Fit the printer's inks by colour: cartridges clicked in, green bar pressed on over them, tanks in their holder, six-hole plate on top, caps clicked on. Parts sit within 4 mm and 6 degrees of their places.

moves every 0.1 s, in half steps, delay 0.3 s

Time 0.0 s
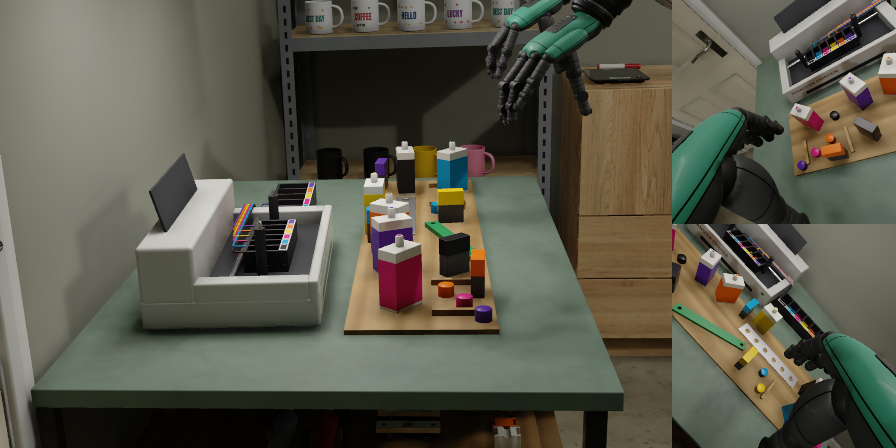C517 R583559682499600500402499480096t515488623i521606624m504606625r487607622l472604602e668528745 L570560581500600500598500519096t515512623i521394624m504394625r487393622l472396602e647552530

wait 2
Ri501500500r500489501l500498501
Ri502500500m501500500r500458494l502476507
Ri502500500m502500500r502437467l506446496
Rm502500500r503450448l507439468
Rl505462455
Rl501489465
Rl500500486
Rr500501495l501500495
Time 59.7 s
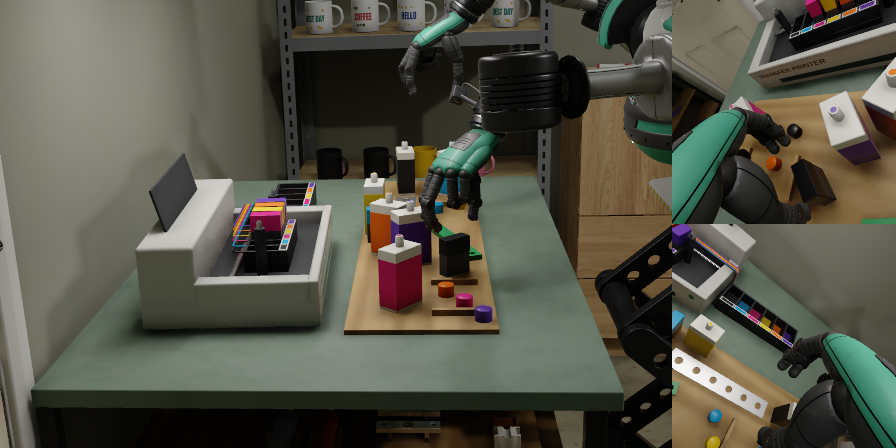C517 R541567690500600500400500509063t515508624i523586626m506586625r490540566l478539559e634541735 L540604602500600499583500556063t515492624i524414625m506414625r490460566l479461560e552545533

L500526500t500496500i500505500m500505500e498490508
L500516500t500496500i500505500m500505500e499498506
L500508500t500496500i500505500m500505500
L500504500t500496500i500505500m501505500
Lt500501500i500502500m501500500
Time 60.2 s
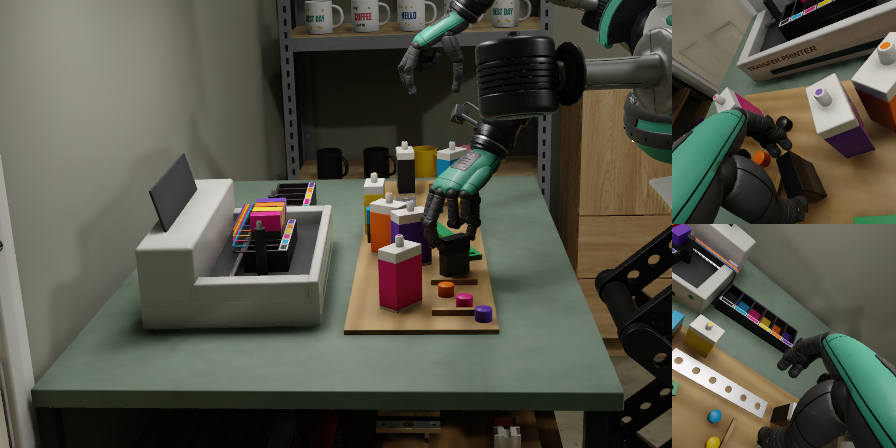C517 R541567690500600500400500509063t515508624i523586626m506586625r490540566l478539559e634541735 L540612602500600499583500555049t515485624i523421625m506421625r490460566l479461560e552542535

Lt500494499i500502499m500502499r500500499
Lt501487498i500505499m499505498r500500497l500500497
Lt501482497i499507499m499508498l501500497
Li499508499r500500497
Lt502483497i499509499m500509498r500500497l501499498
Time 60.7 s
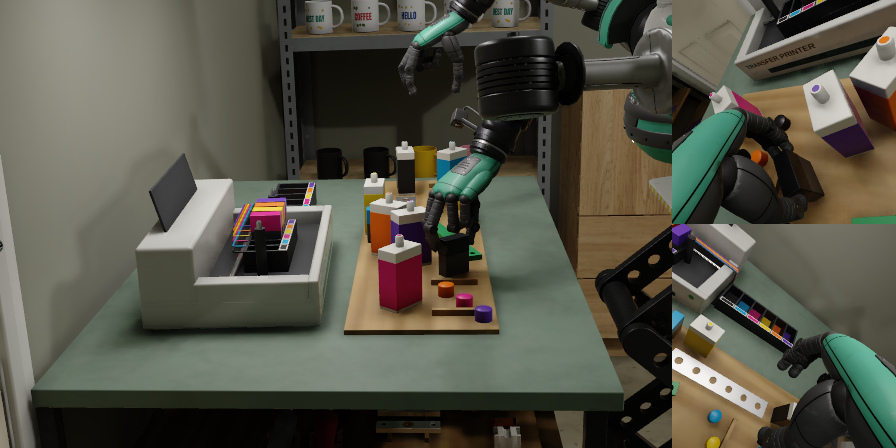C517 R541567690500600500400500509063t515508624i523586626m506586625r490540566l478539559e634541735 L540613602500600499583500555044t515484624i524425625m507425625r490460566l479461560e551542536

L498496499r500500497l501500498
L490480498500502500500r500500497l500500498
L476460495500504500500t501483497r500500497l500500498
L448446493502514501500
L422444492503522499500r500499497l500499498
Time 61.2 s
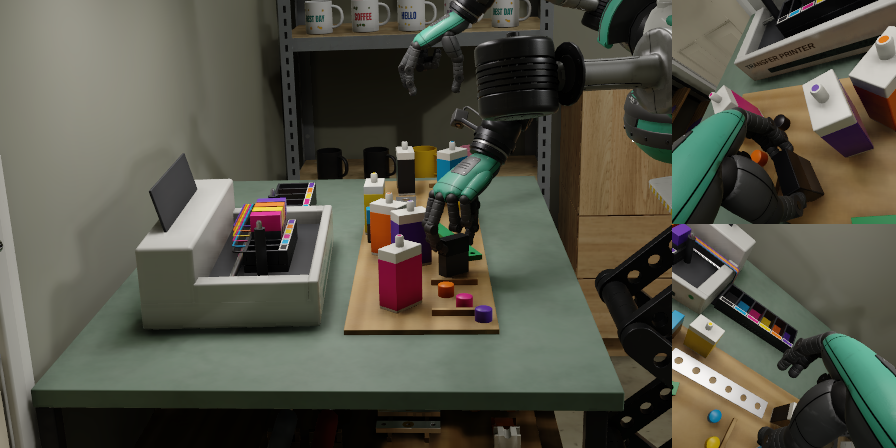C517 R541567690500600500400500509063t515508624i523586626m506586625r490540566l478539559e634541735 L540613602500600499583500555041t515482624i524426625m506426625r490460562l479460555e551542536

L407446492504526502500e516470457
L402450492505528503500e516472466
L400452491503528504500m500508498r500499499l500499499e514478469
L399452489503526504500e513486473
L398456486501526503500e508492482
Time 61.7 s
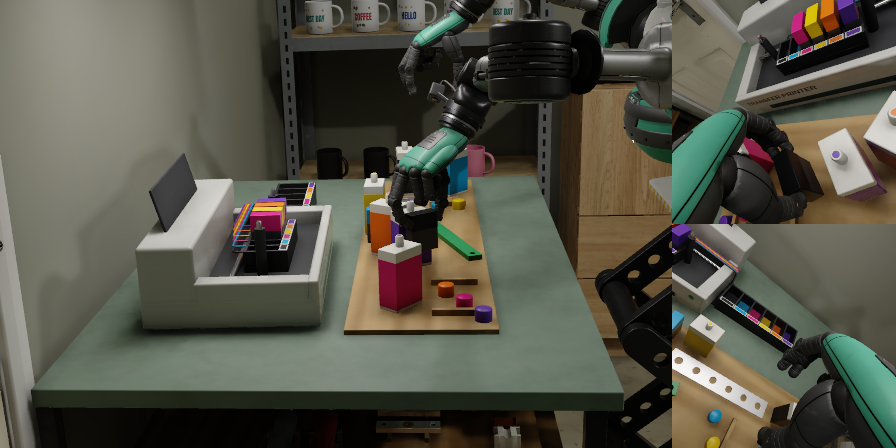C517 R541567690500600500400500509063t515508624i523586626m506586625r490540566l478539559e634541735 L525601601500600501590499543041t515482624i524426625m506426625r490459558l479459552e554535528

L398458483500526504500r499499499e507494485
L397462479498524504500e502496496
L399466475498522504500e498498504
L401470476497524501500e498496510
L404474475497524501500
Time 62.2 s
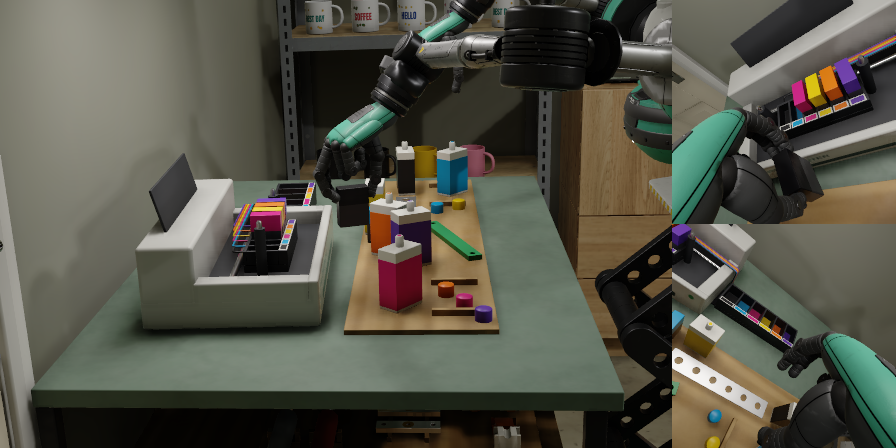C517 R541567690500600500400500509063t515508624i523586626m506586625r490540566l478539559e634541735 L499589598499600502598501520041t515482624i524426625m506426625r490458557l478458551e557532522

L415484478498520499500
L431498481498516499500
L452510489498510499500
L474518494499506502500
L492514498
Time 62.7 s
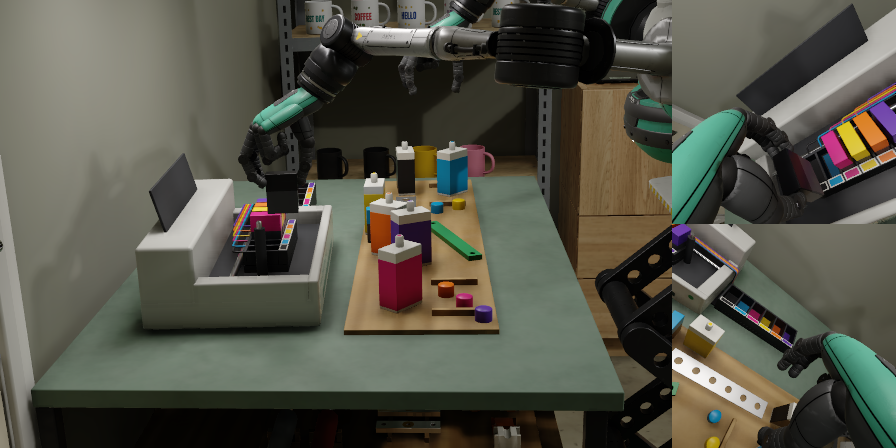C517 R541567690500600500400500509063t515508624i523586626m506586625r490540566l478539559e634541735 L474582591499600500600501500041t515482624i524426625m506426625r490458556l478458551e555532526

L500506500
hold
hold
L501510503
L503520504503500499500
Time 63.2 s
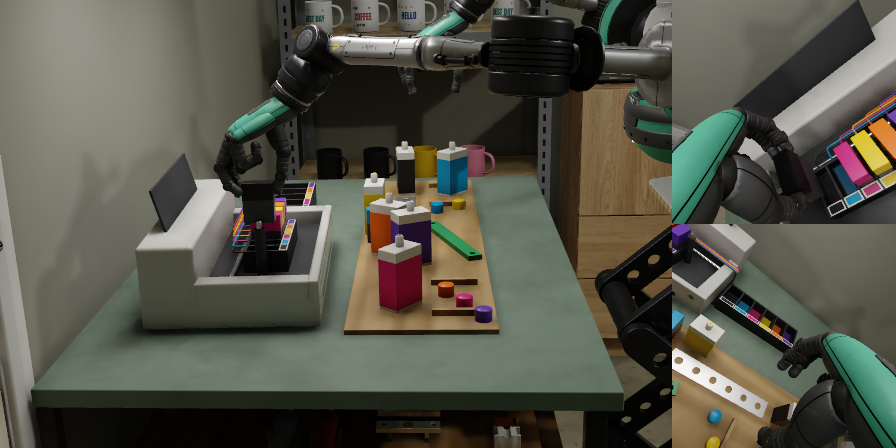C517 R541567690500600500400500509063t515508624i523586626m506586625r490540566l478539559e634541735 L467584589499600500600501495041t515482624i524426625m506426625r490458556l478458551e554534528

L503532504
L500536500
L500532500
L500522500
L502512501
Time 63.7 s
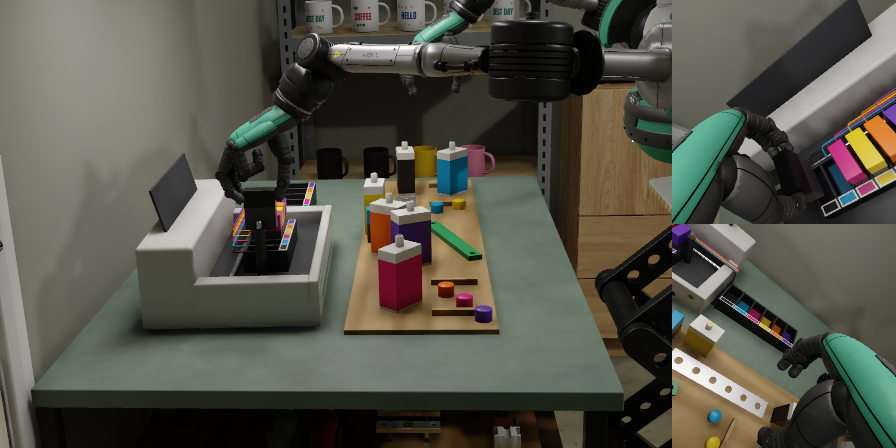C517 R541567690500600500400500509063t515508624i523586626m506586625r490540566l478539559e634541735 L467588590499600501600501495041t515482624i524426625m506426625r490458556l478458551e554536528

hold
hold
hold
hold
L501500498
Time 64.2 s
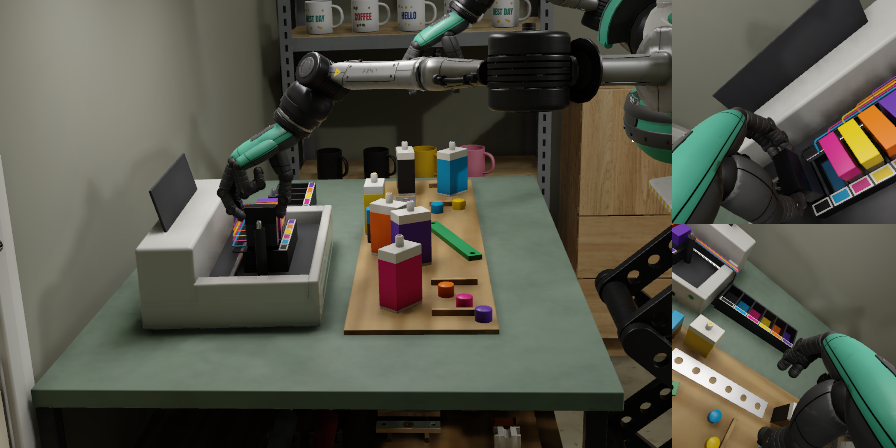C517 R541567690500600500400500509063t515508624i523586626m506586625r490540566l478539559e634541735 L467594590499600501600501495041t515482624i524426625m506426625r490458556l478458551e554539528

L501502498502500501500
L501506498e501496498
L500508500
L500510500
L500512500
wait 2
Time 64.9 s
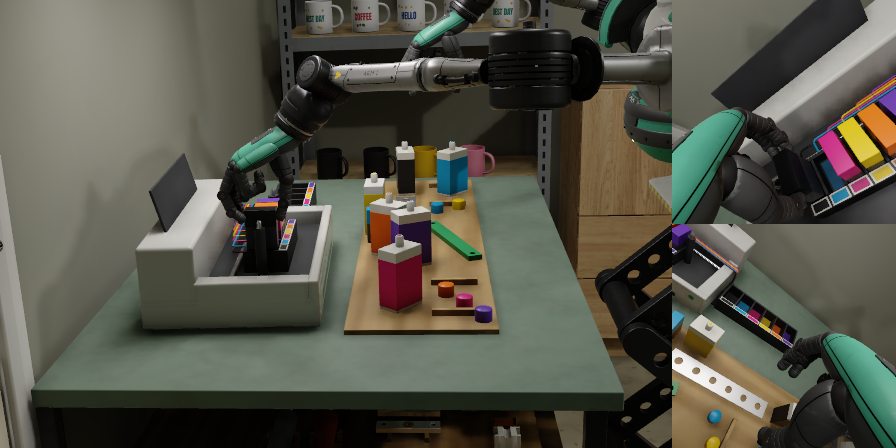C517 R541567690500600500400500509063t515508624i523586626m506586625r490540566l478539559e634540735 L467595590499600502600501495041t515482624i524426625m506426625r490458556l478458551e554538528

hold
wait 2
L501508498t502472493i499514497m499513497r500499500
L501516498t504460486i498520495m499519494
L503524499t504459485i498521494
L500530500t504458484i498522494m500521493
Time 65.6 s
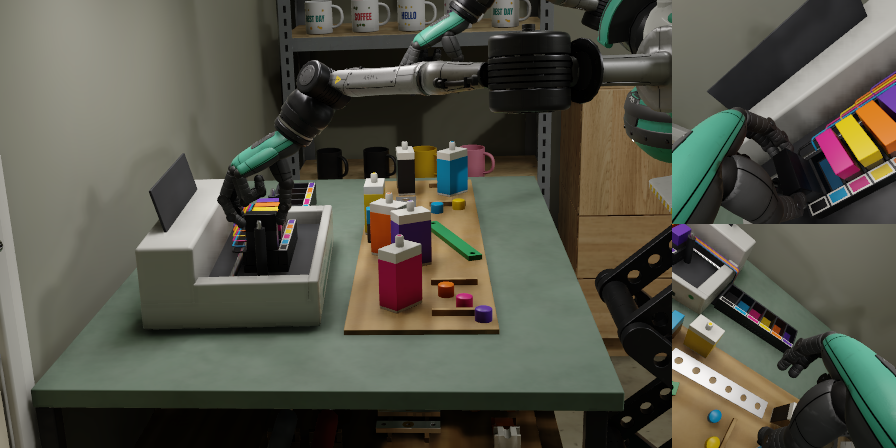C517 R541567690500600500400500509063t515508624i523586626m506586625r490540566l478539559e634540735 L467597590499600502600501495041t515482624i524426625m506426625r490458556l478458551e554539528

L500536500
L500534500
L501538498
L501542498
L499542497
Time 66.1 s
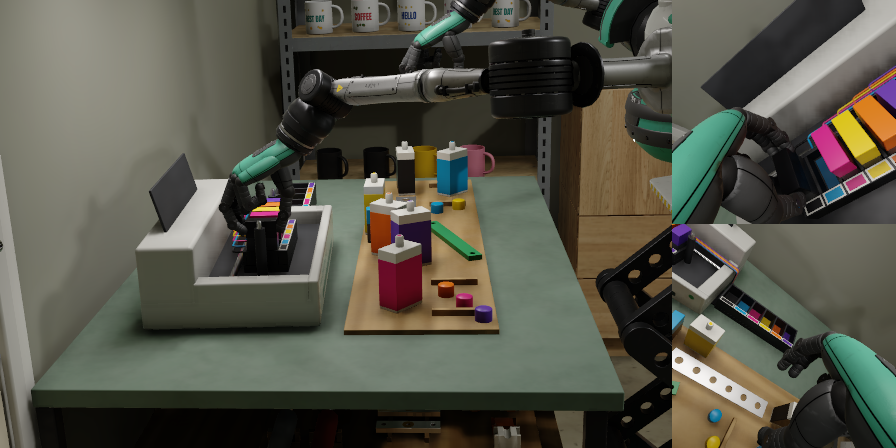C517 R542567690500600500400500509063t515508624i523586626m506586625r490540566l478539559e634540735 L467600590498600502600502495039t515481624i524427625m506426625r490457556l478458551e554541528

hold
hold
R496484514 L501516498498500499500t503467490i498516496m500516495
R497468534 L501502498500500500500t501489498i499506499m500506499
R500466562 L500498500t500501500i500499500m499500500
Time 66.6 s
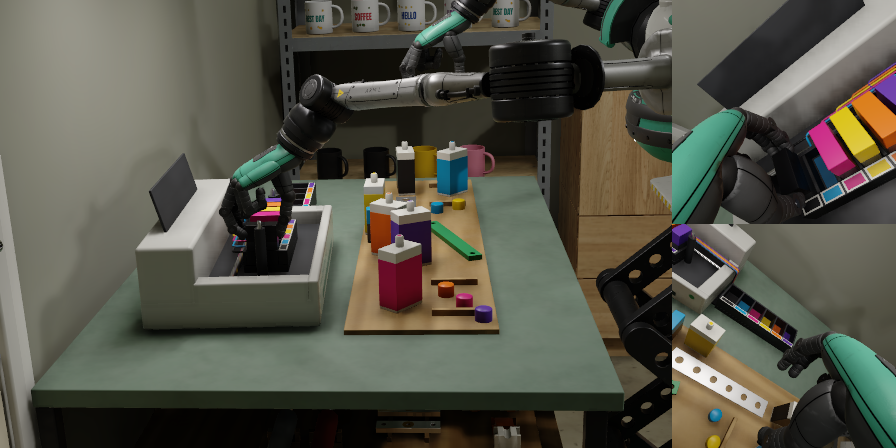C517 R542567690500600500400500509063t515508624i523586626m506586625r490540566l478539559e634540735 L467601590498600502600503495039t514481624i524427625m506426625r490457556l478458551e554542528

R506476587 L500494500t500501500m500499500
R511490600 L504474502t500501500i500498500m500498500
R511502600 L509454509t500501500i500498500m500498500e499474502
R509516586 L528446535496500500500t500505500i500495500m500495500r500501501l500501501e499464511
R508524568 L548454562494498499500t501509500i500489500m500490500r500502504l500502504e495466524
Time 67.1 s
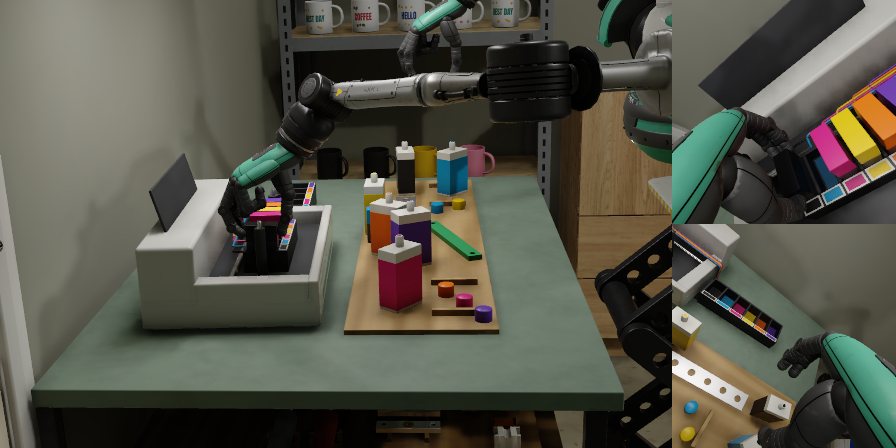C517 R542561704500600500400500509063t515508624i523586626m506586625r490540566l478539559e642533733 L467600590498600502600502495044t514484624i524425625m506425625r490457556l478458551e554542528

R506528545 L560470579491498500500i500491500m500492500r500501503l500501503
R502528523 L565486583489498499500r500501507l501502503
R501516507 L569498585489498499500l501501504
L569506585490498498500t500500501e491486562
L567512584490498498500r500500502l500499503
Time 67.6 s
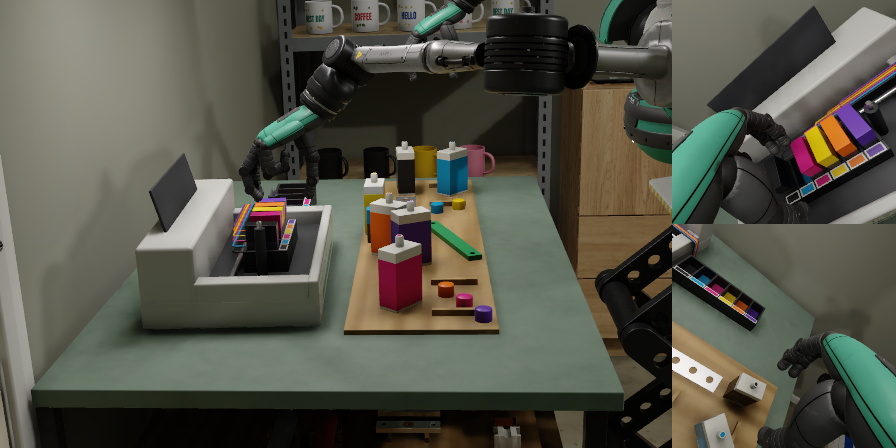C517 R544566722500600500400500509063t515508624i523586626m506586625r490540566l478539559e651527730 L478590603497600497600503496062t515492624i524414625m506415626r490459560l478460555e553534531

R500500500 L567514584490498498500t500499500l500500502
L567518584489498499500r500500501
L567522584491498500500
L566526581492500498500e506506582
L563530578492500498500
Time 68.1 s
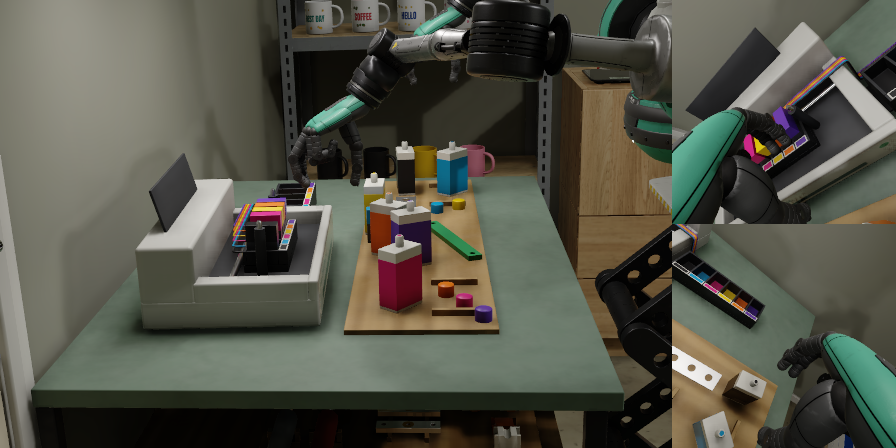C517 R544567723500600500400500509063t515508624i523586626m506586625r490540566l478539559e652526730 L495592624499599488600501498063t515492624i524414625m506414625r490460565l478461559e551532547

L553532567492498498500e511530571
L544534553494498499500e509552557
L527532532e505554533
L513528515e502544514
L503518504500500500500e500526504
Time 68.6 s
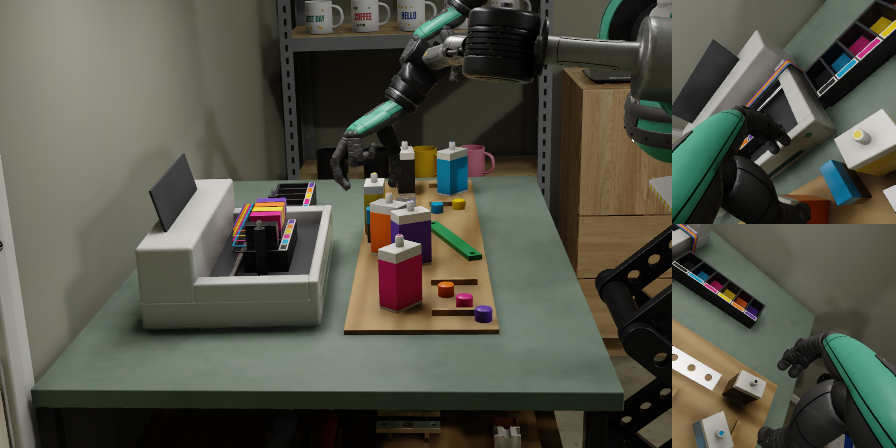C517 R544567723500600500400500509063t515508624i523586626m506586625r490540566l478539559e652526730 L510599644500598480600500499063t515492624i524414625m506414625r490460566l478461560e552536568

hold
hold
hold
L502514501t500496500i500503500m500503500e501520503
L504530502t500494500i500505500m500505500e503538499
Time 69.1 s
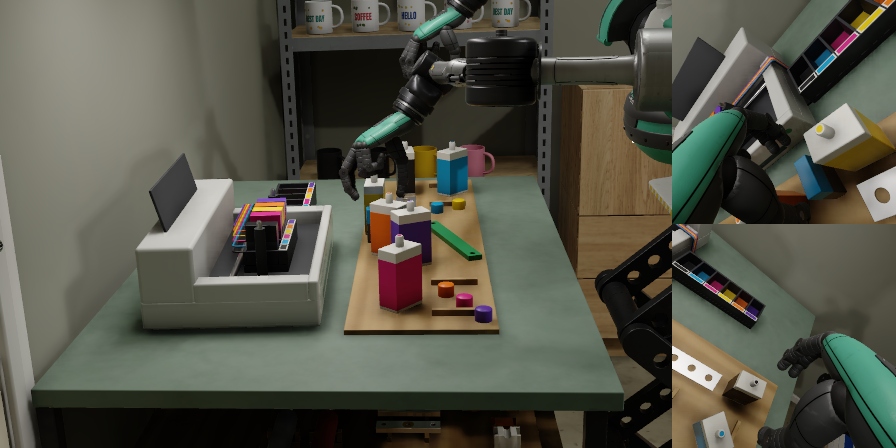C517 R544567723500600500400500509063t515508624i523586626m506586625r490540566l478539559e652526730 L513604647500598479600500499063t515492624i524414625m506414625r490460566l478461560e553545573

L504538502500502500500i500505500e504546502
L500534500t500495500i500505500m500505500e504542500
L500524500t500496500i500505500m501505500e504534500
L501516498t500496500i500505500m501505500e502522501
L500508500t500496500i500505500m500505500e502518501
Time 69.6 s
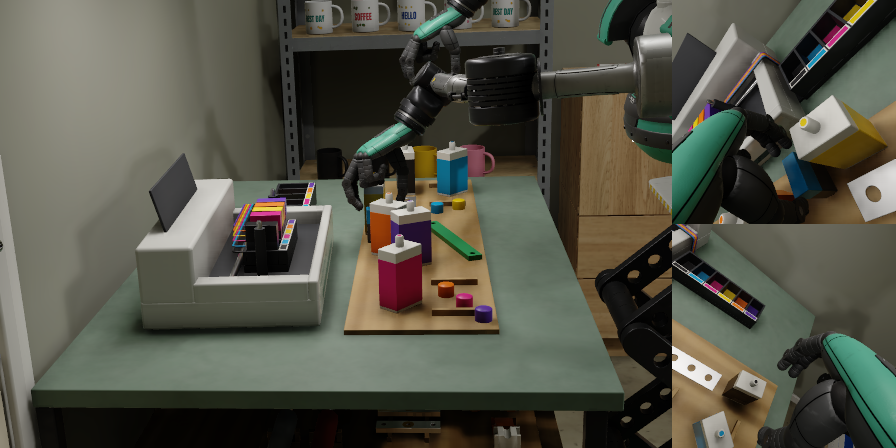C517 R544567723500600500400500509063t515508624i523586626m506586625r490540566l478539559e652526730 L513610647500598479600500499053t515487624i524419625m506419626r490460566l478461560e553551573

L500502500t500496500i500505500m500506500e502516501
Lt500501500i500502500m500501500
Lt500494500i499502500m500503499l501500499
Lt501487498i499505499m500505498r500500497l501499498
Lt501481497i499507499m500508498l501499497
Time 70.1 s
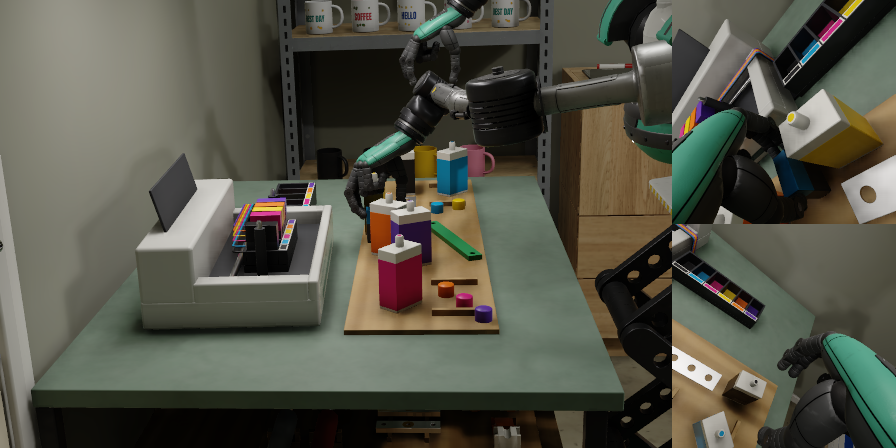C517 R544567723500600500400500509063t515508624i523586626m506586625r490540566l478539559e652526730 L513613647500598479600500499043t515484624i524425625m506426626r490460566l478461560e554557573

Li499508499r500500497
Lt501482496i499509498m499510497r500500497l501500498
L500496500r500500497l500500498
L500476500l500500498
L500448500r500500497l500500498
L499420497
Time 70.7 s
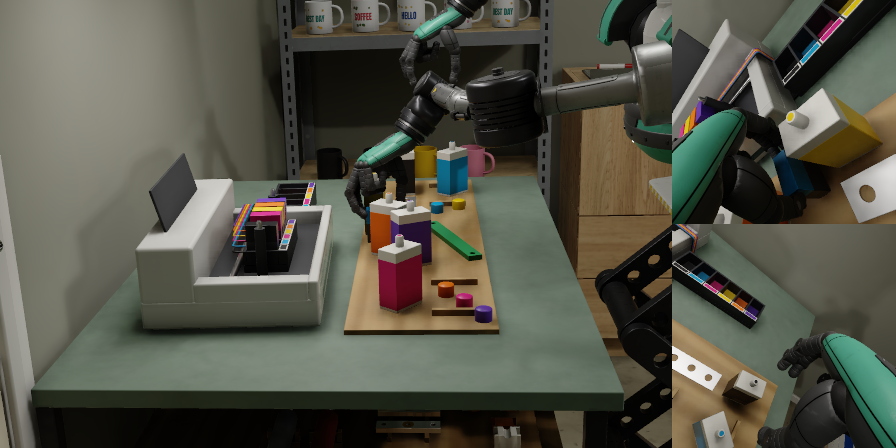C517 R544567723500600500400500509063t515508624i523586626m506586625r490540566l478539559e652526730 L513613647500598479600500499041t515482624i524426625m507426625r490460562l479460556e554557573

L495404496m500509498r500499497l500499498e494452495
L479406484502502501500e489436482
L462418469502504501500e488442468
L445436452504504500500r500499499l500499499e488462455
L437448446506506501500e490476447
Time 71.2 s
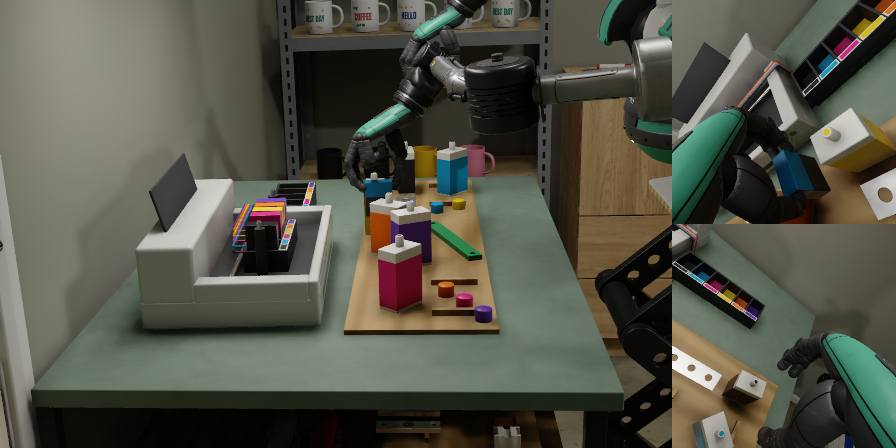C517 R544567723500600500400500509063t515508624i523586626m506586625r490540566l478539559e652526730 L513598647499598480600500499041t515482624i523426625m506426625r490460558l479460553e553551571

L431460439505506503500e491484443
L429468434504504502500t501482497r499499499l500499499
L426474431504504502500
L428482427501502503500
L432490422499500502500
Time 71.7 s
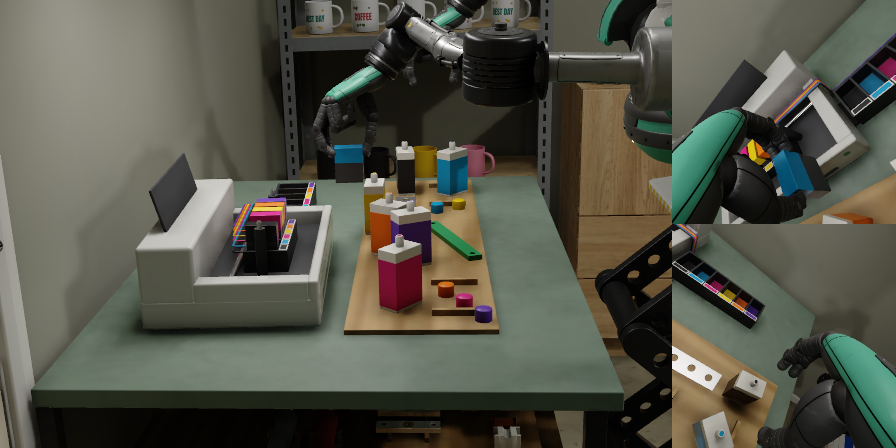C517 R544567723500600500400500509063t515508624i523586626m506586625r490540566l478539559e652526730 L499582635497599483600502494041t515482624i523426625m506426625r490458557l478459552e550541560

L436496419496500498500
L439506419496498498500
L441514418495498497500
L446528422495496497500
L452538432495496496500
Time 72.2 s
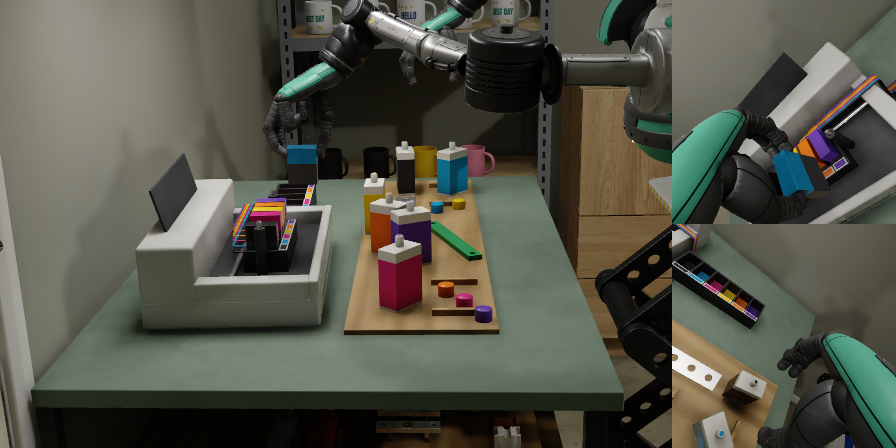C517 R544567723500600500400500509063t515508624i523586626m506586625r490540566l478539559e652526730 L481578616497599484600502493041t515482624i523426625m506426625r489458556l478458551e550541548

L468550454
L483552475
L493548490
L499534497
L502518501
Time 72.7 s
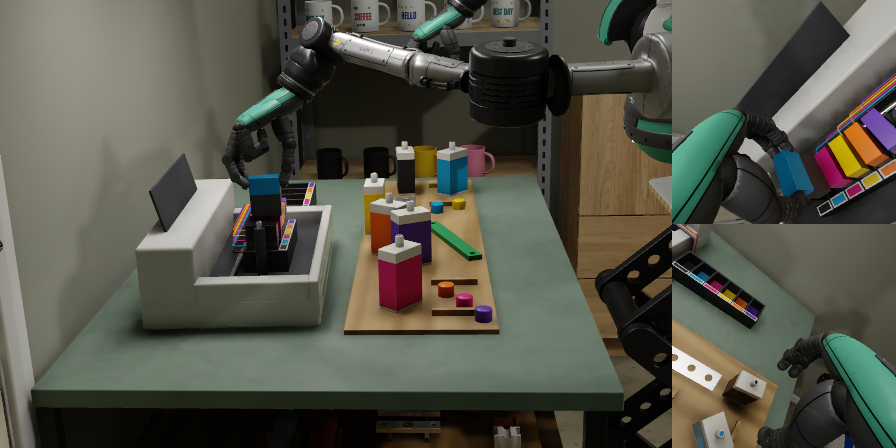C517 R544567723500600500400500509063t515508624i523586626m506586625r490540566l478539559e652526730 L468586598501598480600498495041t515482624i523426625m506426625r489458556l478458551e550545543

hold
hold
hold
L499500502
L501502503498502499500
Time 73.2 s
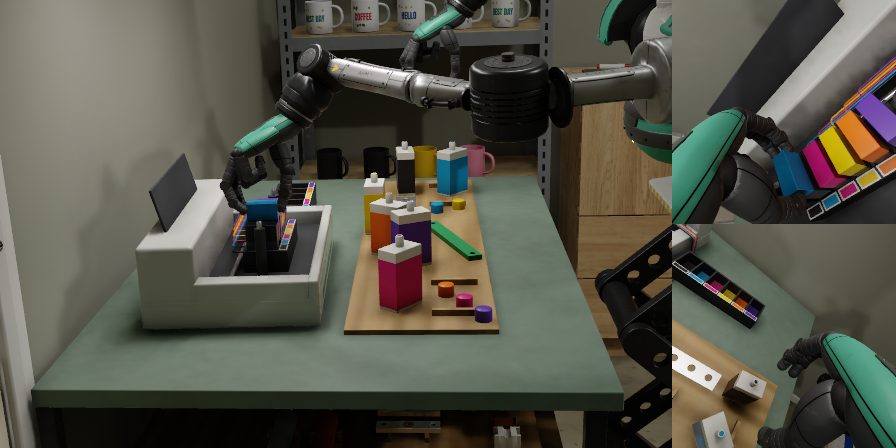C517 R544567723500600500400500509063t515508624i523586626m506586625r490540566l478539559e652526730 L467594596500598480600499495041t515482624i523426625m506426625r489458556l478458551e551549542

L501506503
L502510501
L500512500
L500510500
L500506500
hold
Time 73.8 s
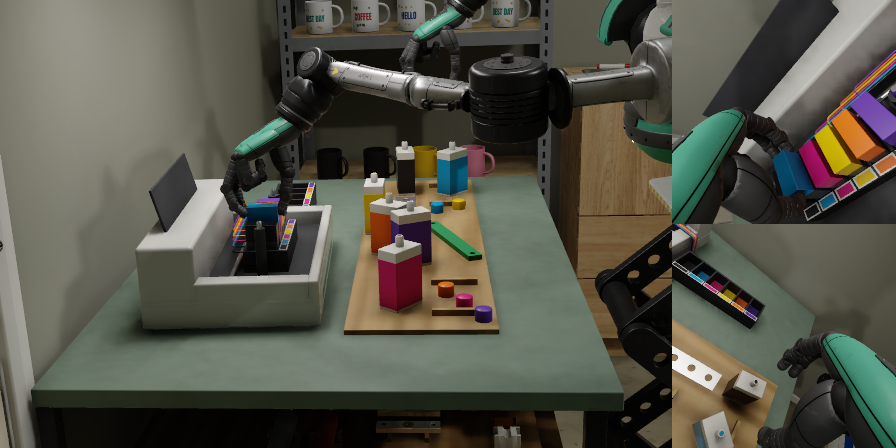C517 R544567723500600500400500509063t515508624i523586626m506586625r490540566l478539559e652526730 L467595597500598479600498494041t515482624i523426625m506426625r489458556l478458551e550549543

hold
L500508500t502477495i499511498m500511497l501501500
L500518500t503465489i499517496m499517494r500500501l501501501
L503526499t505458485i498521495m499521492r500499500
L501532498t505457484
L501530498t505458484i498521494m499522492l500500499e501506498
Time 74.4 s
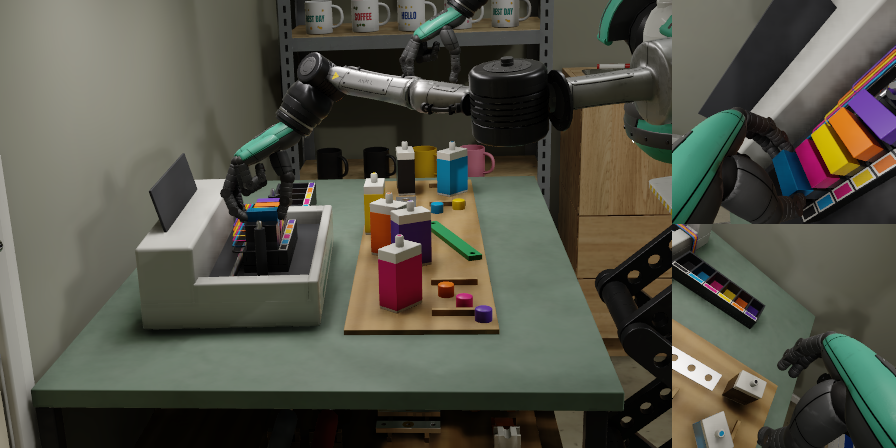C517 R544567723500600500400500509063t515508624i523586626m506586625r490540566l478539559e652526730 L467597597500598479600499494041t514482624i523426625m506426625r489458556l478458551e551550543

L501536498t506458484
L499540497
L499542497
hold
L501534498499500497500
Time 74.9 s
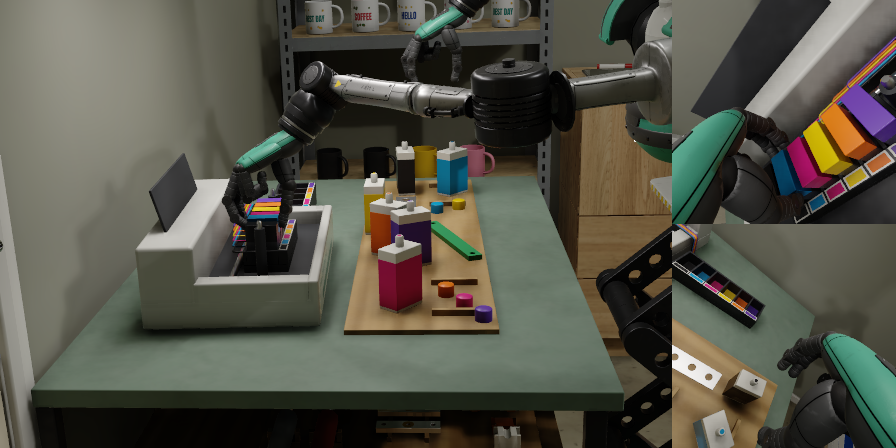C517 R545567723500600500400500509063t515508624i523586626m506586625r490540566l478539559e652526730 L467601597499598479600500494039t513481624i523427625m505427625r490457556l478458551e551551543

hold
hold
L499518497499500497500t503477495i499511498m501511497
L500502500500500500500t501500500i500501500m500501500
L500500500t500501500i500499500m500499500
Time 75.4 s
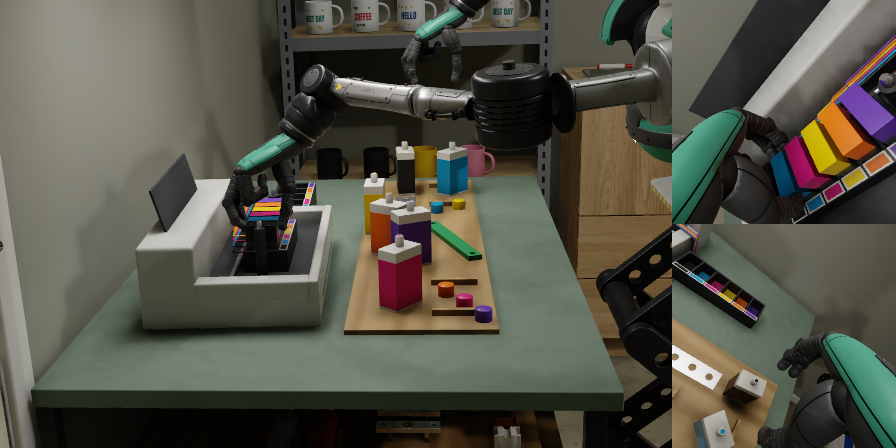C517 R545567723500600500400500509063t515508624i523586626m506586625r490540566l478539559e652526730 L467601597499598479600500495039t512482624i523428625m505427624r490457556l478459551e551552543

L500496500t500501500i500498500m499499500
L505474503m500499500
L511452510
L529440533507502503500t503496500m501501500r500503510l501502509
L546442561516502508500t503490499i500504500m501504499r500503508l501502507e501480487
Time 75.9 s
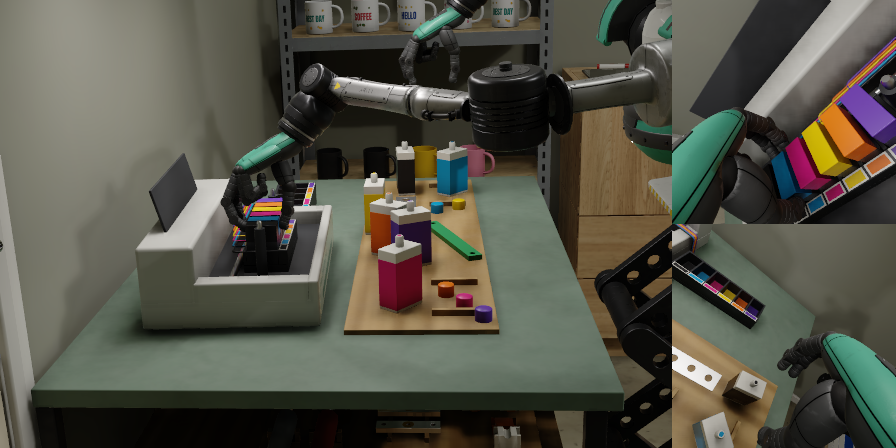C517 R544567723500600500400500509063t515508624i523586626m506586625r490540566l478539559e652526730 L467600597499598479600500495045t512485624i523425625m505425625r490457556l478459551e551551542

L559452576522504510500t503485498i500506500m501506499r500501503l501501503e501486489
L563464582523506508500t501501501i501499501m501498501r500500502l500500502
L568474582524506505500
L571482579523504502500m500496501l500500502
L575488575521502499500i500499500r500500502l501500501
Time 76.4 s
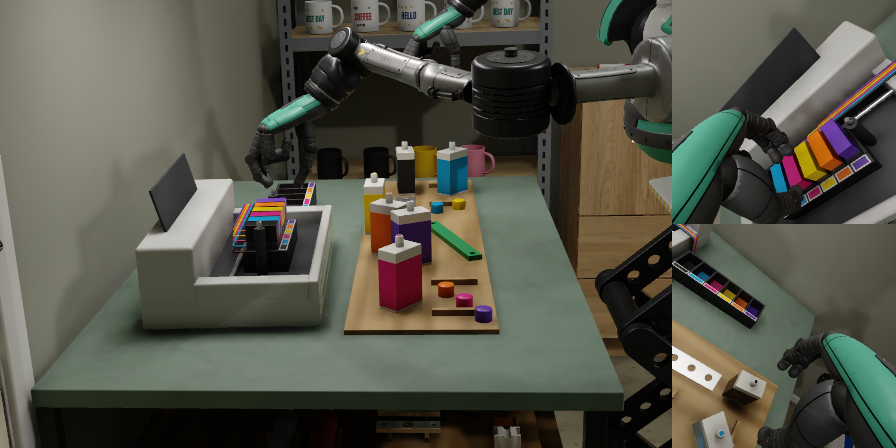C517 R544567723500600500400500509063t515508624i523586626m506586625r490540566l478539559e652526730 L477586611492599491599507493029t515473623i523429625m506429624r490459563l479461557e551547540

L582496571520500496500e498504514
L588502563516496494500e498506519
L593508556511494492500e499512526
L598518546505490489500e498514532
L600526536501484487500e499514535
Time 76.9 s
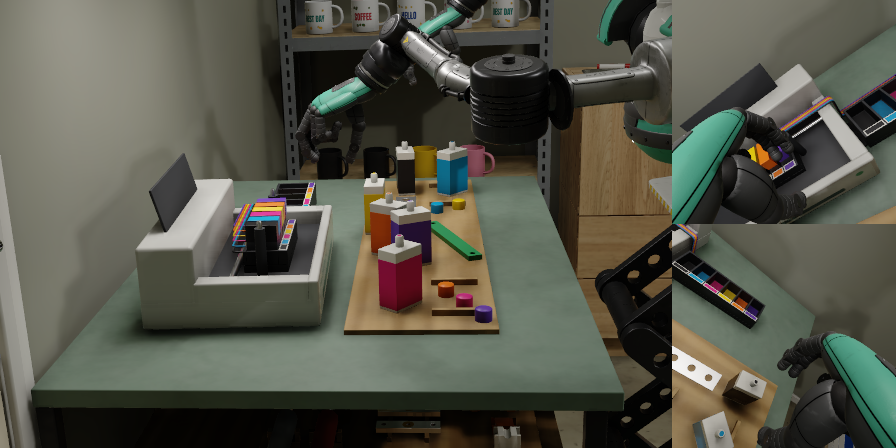C517 R544567723500600500400500509063t515508624i523586626m506586625r490540566l478539559e652526730 L497583631492599510599509492041t515481625i524425626m506425625r490460566l479461559e551549542

L600536522495480487500e501516540
L598540512490476489500e503516546
L595548504485474493500e502506547
L587554498484474497500e501484549
L572564496485476500500e502468547
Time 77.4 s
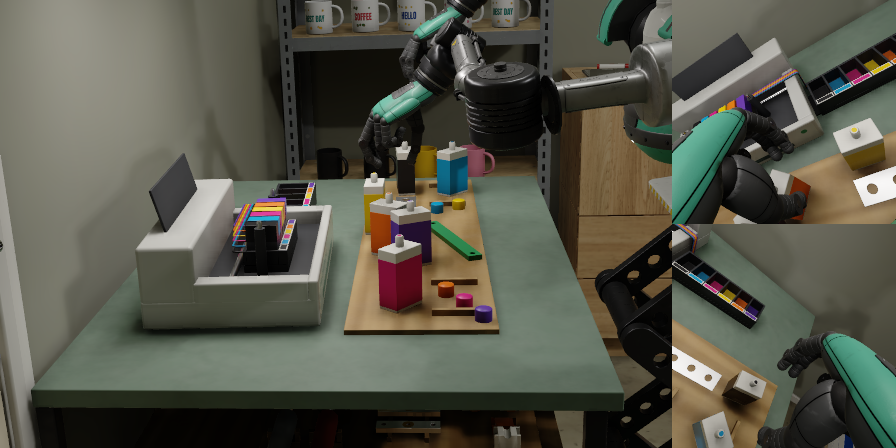C517 R544567723500600500400500509063t515508624i523586626m506586625r490540566l478539559e652526730 L523589641499599512600500506041t515481625i524425626m506425625r490460566l479461559e550552550

L556574498489480499500e504478544
L536576499494488499500e505506531
L517570501
L505554503
L502538501
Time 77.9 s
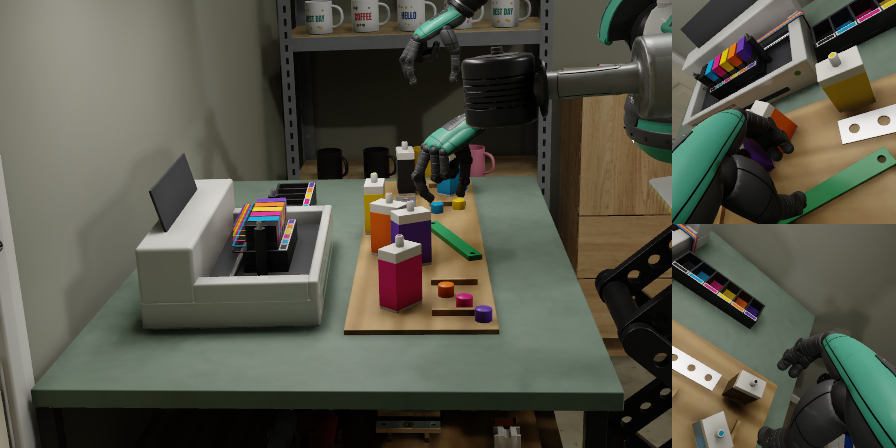C517 R544567723500600500400500509063t515508624i523586626m506586625r490540566l478539559e652526730 L542606641500600501596500526041t515481625i524425626m506425625r490460566l479461559e551549562

L502520501
L500506500
hold
hold
hold
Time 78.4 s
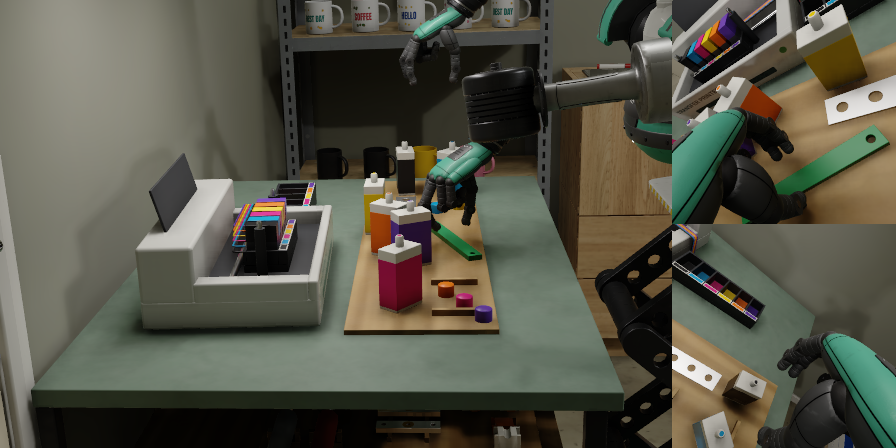C517 R544567723500600500400500509063t515508624i523586626m506586625r490540566l478539559e652526730 L543617641500600500596500527041t515481625i524425626m506425625r490460566l479461559e552555565

L501512498t500496500i500504500m500503500
L501524498500502500500t500493500i500506500m500505500
L501530498i500506500m500505500
L500526500t500494500i500506500m500505500
L500520500t500495500i500506500m500505500
L500512500t500495500i500506500m500505500
L501506498t500501500i500506500m500505500
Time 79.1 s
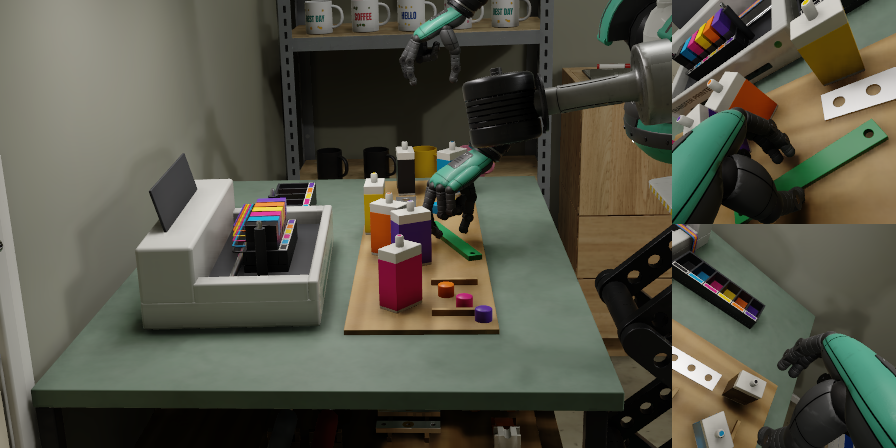C517 R544567723500600500400500509063t515508624i523586626m506586625r490540566l478539559e652526730 L543621641500600500597500526031t515476625i524430626m506429625r490460566l479461559e552557565

L501506498i500501500m500505500
Lm500506499
Lt500494499i499504499m500502499
Lt501485497i499509498m500504498r500500498l500500499
Lt502477493i498513496m500508496r500500497l500500497
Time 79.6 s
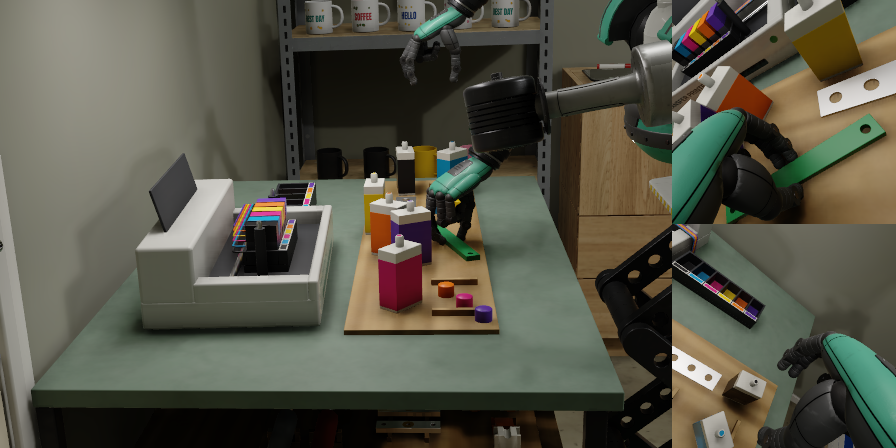C517 R544567723500600500400500509063t515508624i523586626m506586625r490540566l478539559e652526730 L543623641500600500596500526022t515473625i524437626m506436626r490460566l479461559e552558565

Lt502475491i498513495m499510495
Lt502475491i498514495m499511495r500500497l501500497
L500500500r500500497
L500478500l501499498e497482501
L496448498t503476492i497513496r500500497l500500498e494468495
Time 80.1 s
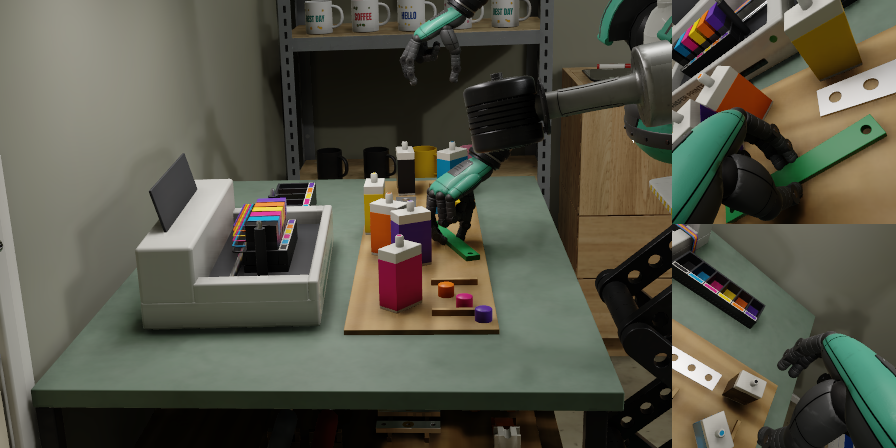C517 R544567723500600500400500509063t515508624i523586626m506586625r490540566l478539559e652526730 L543623641500600500596500526019t515471624i524438626m507437625r490460564l479461557e552558565

L487420494500502500500e492458485
L474406490502504501500r500499497l500500498e490456473
L457406489504508500500e490454464
L442416486505510498500e492458456
L428428484506514501500r500499498l500499499e494464451
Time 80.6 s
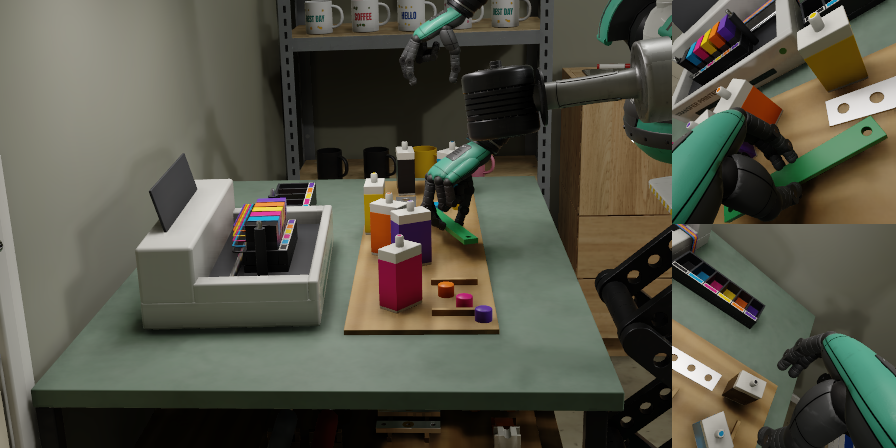C517 R544567723500600500400500509063t515508624i523586626m506586625r490540566l478539559e652526730 L542614640500600500597500526019t514471624i524438626m506438625r490460560l479460554e551553564

L420436483508516502500e498470448
L413446477507516503500e500478447
L408454470506514505500r500499499l500499499e501484450
L403464466505514504500e502488457
L401470463502512505500e503492460
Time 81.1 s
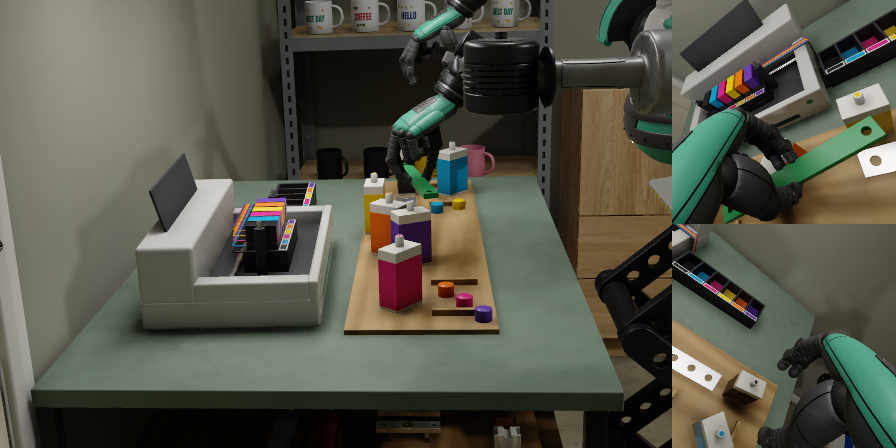C517 R544567723500600500400500509063t515508624i523586626m506586625r490540566l478539559e652526730 L526593637500600505599499515019t515471624i524438626m506438625r490458557l478459552e550543552

L399476455500510504500e504494467
L402486450498508504500e504500473
L404492446496508503500e503500479
L406502441495506502500e502504486
L407510439493504501500e501506494
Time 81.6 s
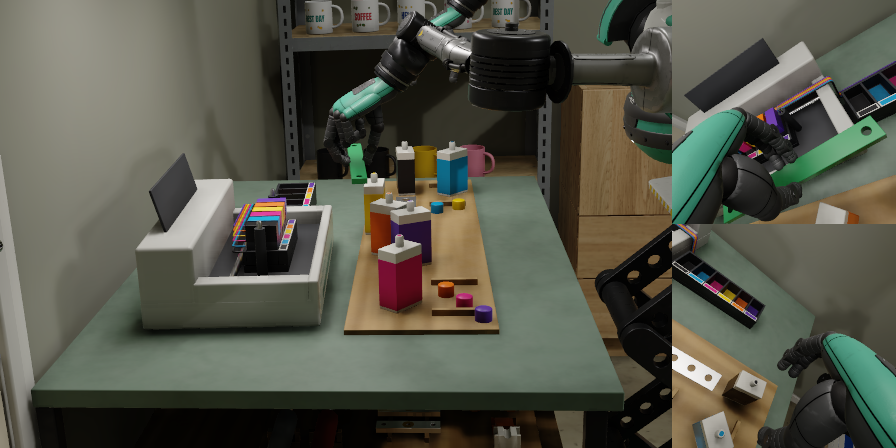C517 R544567723500600500400500509063t515508624i523586626m506586625r490540566l478539559e652526730 L501584628498600508600502504019t515471624i524438626m506438625r490458556l478458551e551540542

L410516438492504498500e499508502
L426524446493504497500e496512509
L442526458495504497500e498512510
L464528477
L483524490
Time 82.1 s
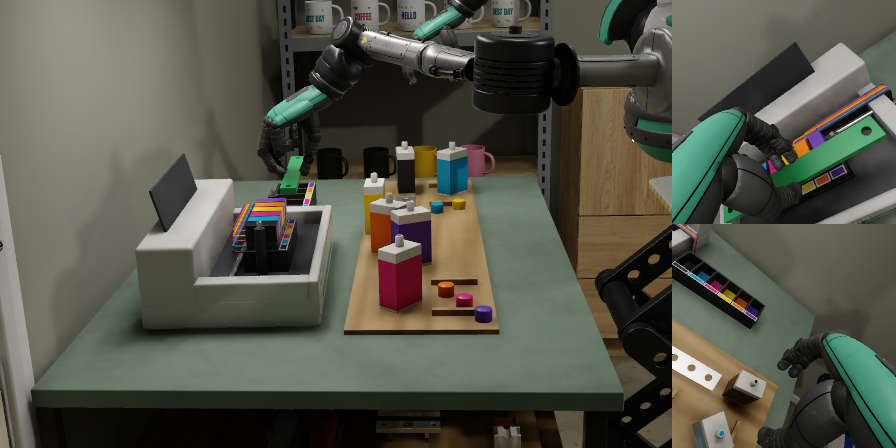C517 R544567723500600500400500509063t515508624i523586626m506586625r490540566l478539559e652526730 L477585612498600503600502498019t515471624i524438626m506438625r490458556l478458551e551541539

L495516497
hold
L500500500
hold
hold
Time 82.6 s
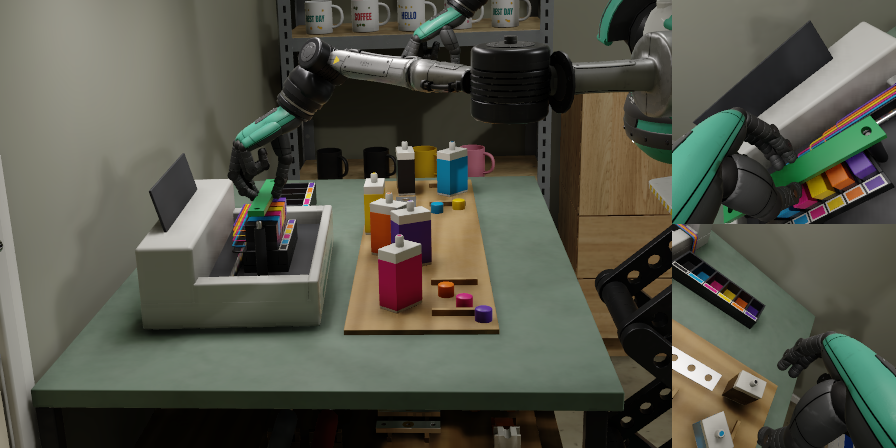C517 R544567723500600500400500509063t515508624i523586626m506586625r490540566l478539559e652526730 L468591606499600500600501496019t515471624i524438626m506438625r490458556l478458551e550544541

L503500499504498500500
L503502499507498499500
L501504498
L500504500503500499500
L500508500
L500512500t504475491m500510496r499499500
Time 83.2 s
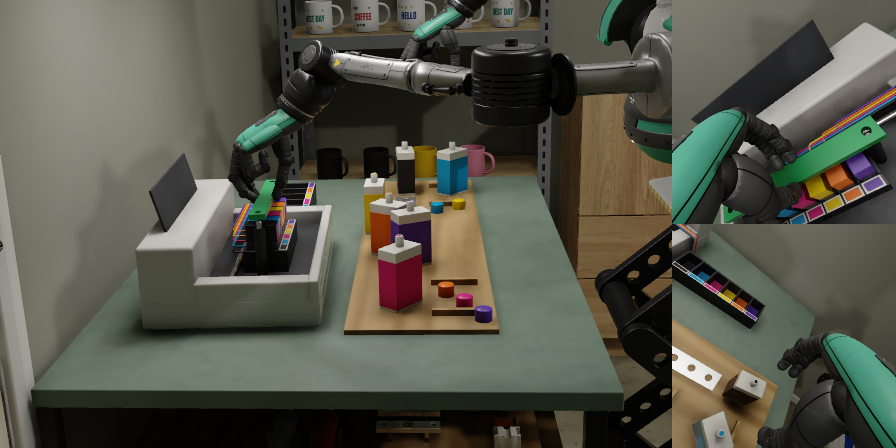C517 R544567723500600500400500509063t515508624i523586626m506586625r490540566l478539559e652526730 L468592606500600503600501497019t515471624i524438626m506438625r490458556l478458551e551544540

L500514500
L502512501
hold
hold
L500500500
